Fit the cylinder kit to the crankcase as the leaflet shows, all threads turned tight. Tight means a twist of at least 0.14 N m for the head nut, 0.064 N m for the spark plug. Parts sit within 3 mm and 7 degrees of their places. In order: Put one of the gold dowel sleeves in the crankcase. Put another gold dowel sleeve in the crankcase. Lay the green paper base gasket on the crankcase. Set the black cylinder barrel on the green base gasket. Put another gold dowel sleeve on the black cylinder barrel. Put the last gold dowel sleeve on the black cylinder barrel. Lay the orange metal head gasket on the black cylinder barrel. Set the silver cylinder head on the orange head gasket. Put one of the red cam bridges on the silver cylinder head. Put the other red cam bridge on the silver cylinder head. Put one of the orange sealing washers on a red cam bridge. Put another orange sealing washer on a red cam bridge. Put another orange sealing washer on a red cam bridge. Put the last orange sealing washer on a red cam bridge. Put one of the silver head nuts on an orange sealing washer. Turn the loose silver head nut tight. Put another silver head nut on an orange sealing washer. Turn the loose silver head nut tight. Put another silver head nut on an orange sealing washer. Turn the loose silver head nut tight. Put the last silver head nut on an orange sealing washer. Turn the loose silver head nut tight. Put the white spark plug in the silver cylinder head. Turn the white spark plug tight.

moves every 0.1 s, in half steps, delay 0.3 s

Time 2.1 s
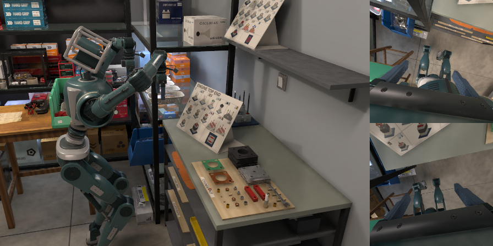C523 R471648677500600500528500404110e455605605 L423641724500600500530500405110e391601789

hold
R500496500 L500496500
R500486500e500486500 L500486500e500486500
R500472500e500472500 L500474500e500472500
R500460500e500462500 L500462500e500462500
R500452500e500458502 L500452500e500458498
R500450500e498456502 L500448500e500456498
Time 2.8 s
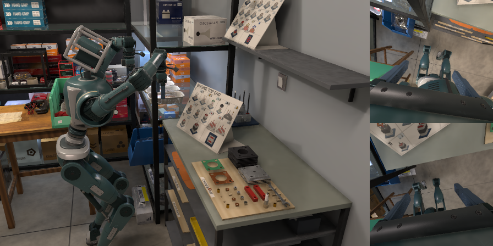C523 R471645677500600500528500404110e455602605 L423638724500600500530500405110e391598789

R500454500e498458500 L500454500e500458498
R500462500e500460500 L500462500e500460500
R500464500e500460500 L500464500e500460500
R500462500e500460500 L500460500e500460500
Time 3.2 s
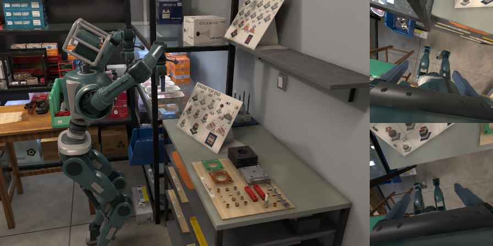C523 R471634677500600500528500404110e454593606 L423627724500600500530500405110e391589789

R500458500e500460500 L500458500e500460500
R500458500e500460500 L500460500e500460500
R500462500e502460500 L500462500e500460500
R500462500e502460500 L500462500e500460500
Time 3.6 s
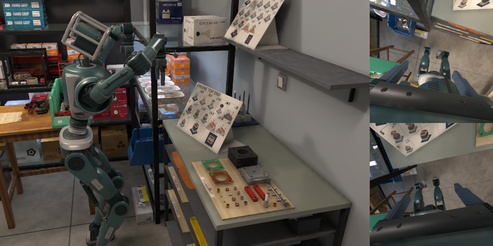C523 R471626677500600500528500404110e454584606 L423618724500600500530500405110e391580789

R500462500e500460500 L500462500e500460500
R500460500e500460500 L500460500e500460500
R500462500e500460500 L500462500e500460502
R500472500e502462498 L500470500e502462502
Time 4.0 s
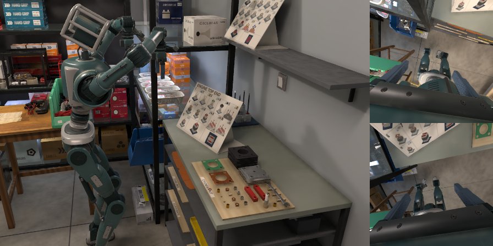C523 R471617677500600500528500404110e454576606 L423610724500600500530500405110e391571789

R500486500e502476498 L500486500e502476504
L500496500
hold
hold
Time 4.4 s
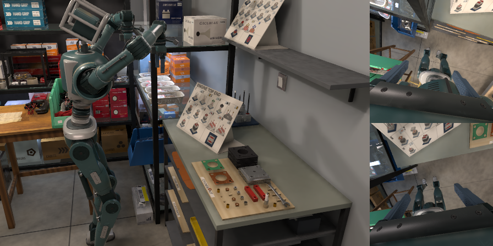C523 R471611677500600500528500404110e455568605 L423604724501600500530500405110e391564789

hold
hold
B500499498
B499495493
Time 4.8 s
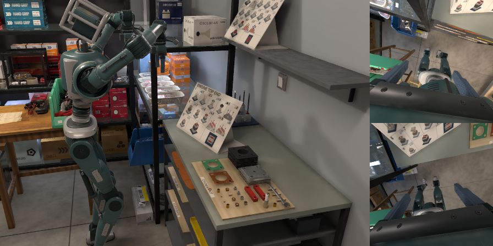C523 R471611677500600500528500404110e455568605 L423604724500600500530500405110e391564789

B498489486
B498483478
B497477471
B496473466
B495469461
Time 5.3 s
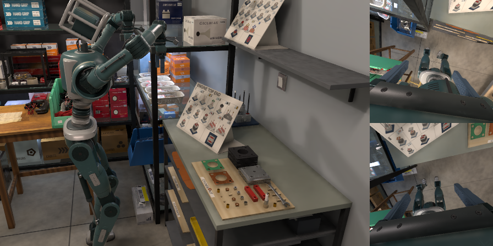C523 R471611672500600500526500403110e452568598 L425604720500600500527500404110e396564784

B495467457
B494465455
B494465454
B494465454
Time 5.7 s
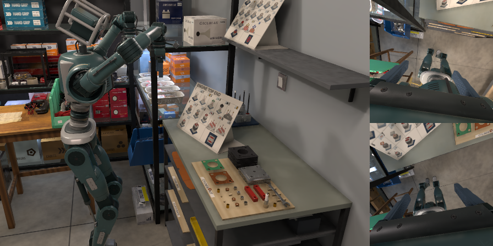C523 R472611648500600500515500401110e444568576 L430604701500600500516500401110e409564767

B494466456
B495468459
B495471463
B496475468
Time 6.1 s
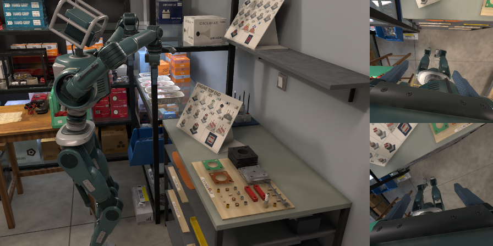C523 R468611618500600500501500400110e431568551 L434604676500600500503500400110e423564745

B497480474
B498485481
B499491488
B500497494
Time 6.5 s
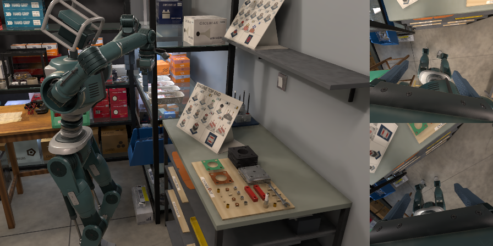C523 R462611595500600500491500400110e419568534 L435604657500600500492500400110e430564728

B502502493
B505504485
B510506473
B514509462
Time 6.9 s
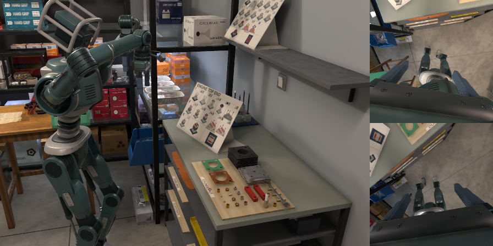C523 R460611589500600500487500401110e416568530 L435604651501600500489500401110e433564724

B517511452
B519512443
B522514436
B525515430
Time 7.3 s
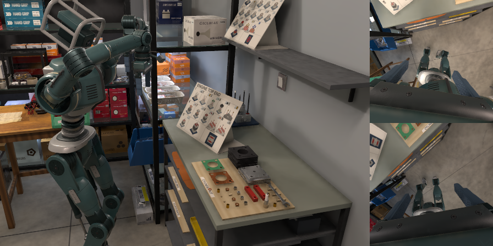C523 R461611583500600500478500402110e411568528 L441604647501600500480500402110e448564719

B527516425
B527516422
B528517421
B528517421
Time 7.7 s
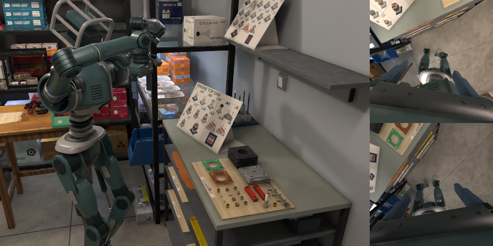C523 R460611570500600500460500409110e399568526 L454604637501600500461500408110e475564705

B527517422
B526516426
B525515431
B522513437
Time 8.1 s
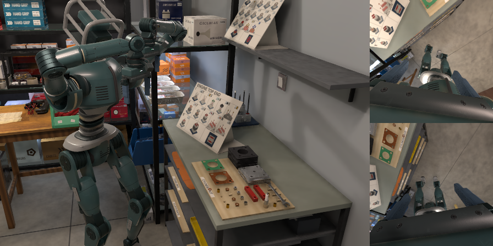C523 R456611555500600500439500421110e386568526 L465604621500600500440500420110e502564682

B519512444
B516510453
B513508463
B509506473
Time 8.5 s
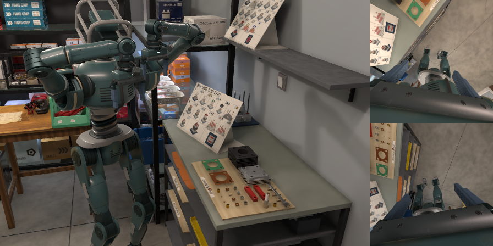C523 R449611542500600500424500435110e376568528 L472604605500600500425500434110e520564659

B505504484
hold
hold
hold
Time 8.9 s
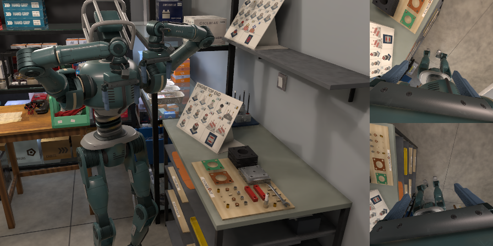C523 R445611537500600500418500443110e371568530 L474604597500600500419500442110e526564648

hold
hold
R480500493 L513518489498490504500
R455500483 L528536478493476508500
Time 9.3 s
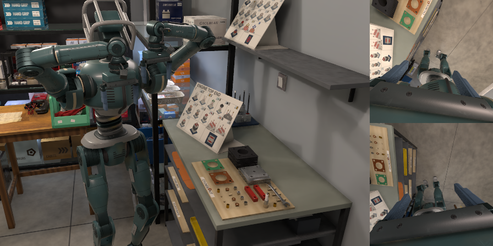C523 R445611537500600500418500443110e371568530 L474604597500600500419500442110e526564648

R430500471 L543558463491464511500
R411500461e416526500 L556572452489454513500
R399500456e405532505 L566580447491446513500
R395500456e407538509 L570582445495440512500
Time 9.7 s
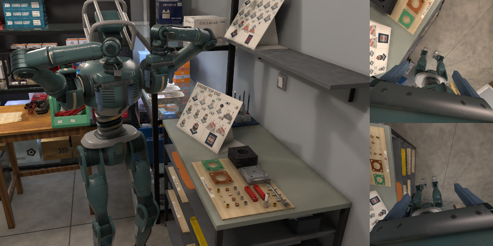C523 R436611533500600500418500443110e363571529 L479611593495600495429494430110e530569650

R399500458 L572582443499438512500
R408500463 L572582443499438512500
R432500473 L574580443499440510500
R455500483 L576580443499440510500e511530487
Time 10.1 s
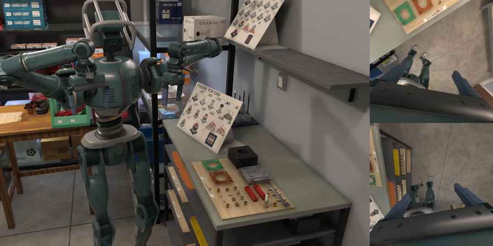C523 R414611524500600500418501443110e343579530 L494629581489599488465485407110e537579652

R479500490 L576582443499440512500e509528483
L575582441499440514500
L575580441501438514500
R502500500 L575580441501438516500
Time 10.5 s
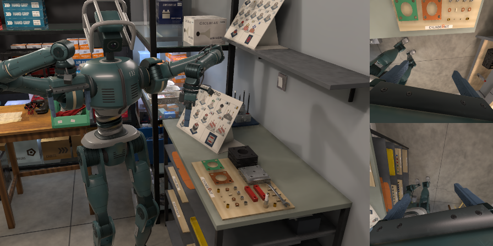C523 R403611520500600501418500443110e335584532 L509646569487598483511485402110e539586649

L572578443501440516500
L570576443501442516500e497534456
L566572445501444514500e495538456
L560564448501452514500e493542455
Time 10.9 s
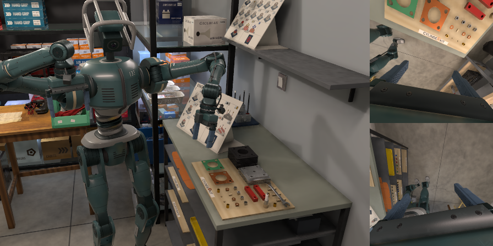C523 R404611520500600500418500443110e335584532 L525664558484596478554490416110e541595642

L545550461501464512500
L532532472499474508500
L515514485
hold
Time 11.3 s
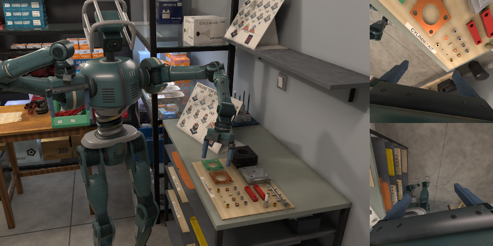C523 R404611520500600500418500443110e335584532 L538678548482595474580499440110e540604633

hold
hold
L500500500500498500500
hold
hold
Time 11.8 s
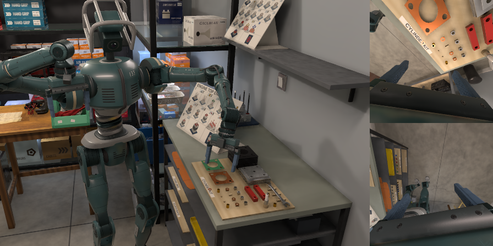C523 R404611520500600500418500443110e335584532 L540680546482594473583500445110e539605631

L502526502500500500460
L504554506500500500460
L503582508500500500460
L505594510500502500460e497546488
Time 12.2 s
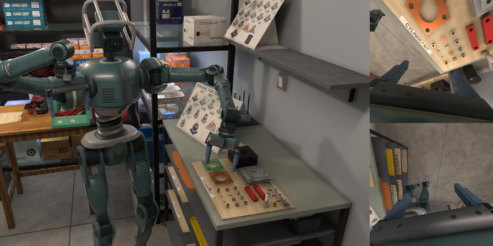C523 R404611520500600500418500443110e335584532 L540680546482594472584500446110e539605632

L503584508500502500460
L502558504500500500460
L500528502500500500460
L500508502500500498461
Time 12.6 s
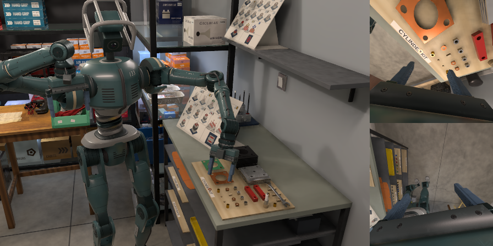C523 R404611520500600500418500443110e335584532 L541698548482595473584500445074e539615629

hold
hold
hold
hold
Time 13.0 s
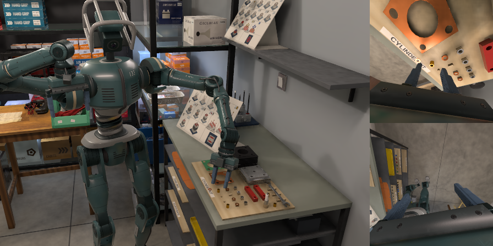C523 R404611520500600500418500443110e335584532 L541704549482595473584500445038e539617629

hold
L500510498
L500520496500498502500
L500524496
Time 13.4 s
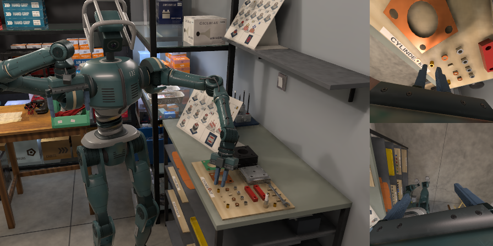C523 R404611520500600500418500443110e335584532 L541704549482595473584500445022e539617629

L500520498
L500518500
L500516500
L500512500
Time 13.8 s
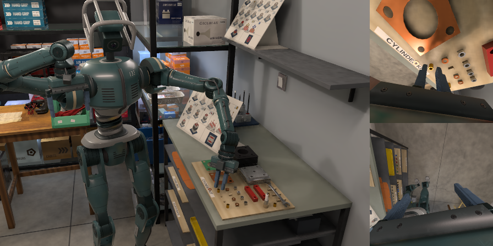C523 R404611520500600500418500443110e335584532 L541708548482594473584501446022e538621628

L500504500
hold
L500500500500500500487
hold
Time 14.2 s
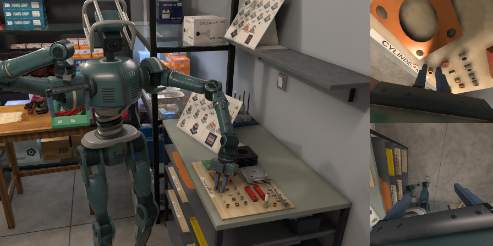C523 R404611520500600500418500443110e335584532 L541711548482594473584501446022e537622627

hold
hold
L500498500
L500484500
L500468502
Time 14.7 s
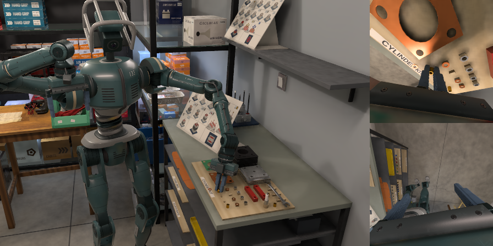C523 R404611520500600500418500443110e335584532 L541711548482594473584501446011e537622627

L500464502
L500470500
L500482498
L500494500
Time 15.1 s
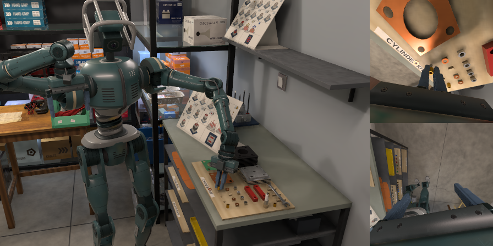C523 R404611520500600500418500443110e335584532 L541705548482595473584500446011e538619629

hold
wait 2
L513490519502496500500e507484519
L527480544504488502500e515472535
L543468569506480504500
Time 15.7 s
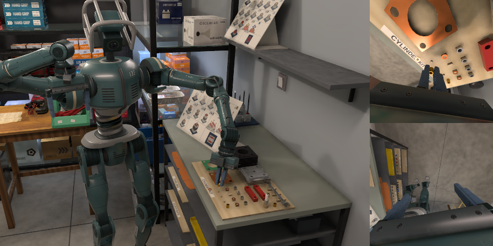C523 R404611520500600500418500443110e335584532 L541703548482594473584501446011e539618629

L554460588506476506500
L561458601508472507500
L564458605510470507500
L564460605510470507500
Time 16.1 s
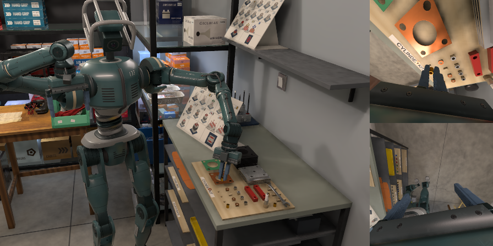C523 R404611520500600500418500443110e335584532 L547698559483595474589504455011e543612642

L564462605510470507500e500482586
L566462605510470507500e496486578
L565460603508470507500e492490576
L565458603508470507500
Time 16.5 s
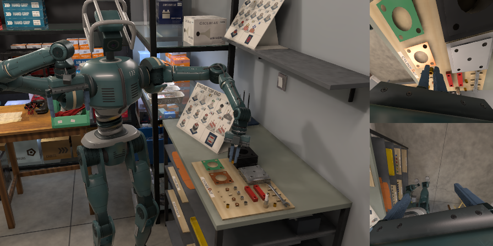C523 R404611520500600501418500443110e335584532 L561689582484596476597510476011e545607662

L563460603508470507500
L562460605508468507500
L558458607507468509500
L554460610507468509500
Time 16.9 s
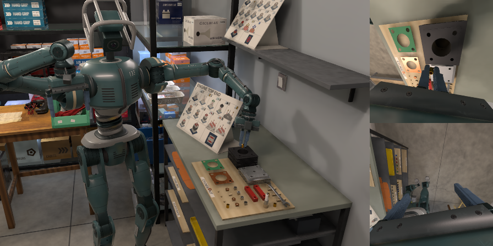C523 R404611520500600500418500443110e335584532 L575680604485596477599515500011e542607678

L548464612508468507500
L542466615506468504500
L533470619504468504500
L521478624504468506500
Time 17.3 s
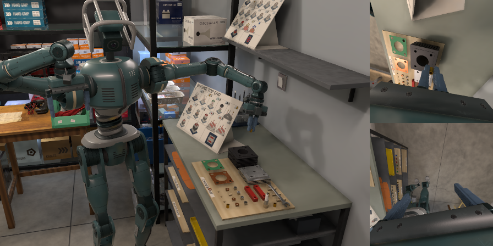C523 R404611520500600501418500443110e335584532 L587671628485597479595520524011e539609689

L509484627506468506500
L497492626504470500500
L487500625504472494500
L477506625505474492500e437556568
